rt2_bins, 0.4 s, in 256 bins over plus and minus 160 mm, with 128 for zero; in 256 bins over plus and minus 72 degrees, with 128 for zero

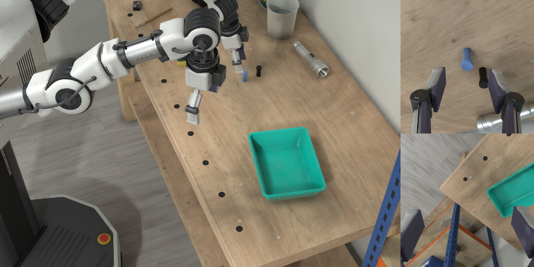R 648 16 1291, 0 0 -100, 0 100 0, 96. L 549 524 956, 25 7 -97, -26 97 0, 50. Camera 1069 -918 2363, -28 60 -75, 92 40 -2

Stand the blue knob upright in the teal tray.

0 128 128 128 128 128 128 0 133 129 107 128 128 128 138
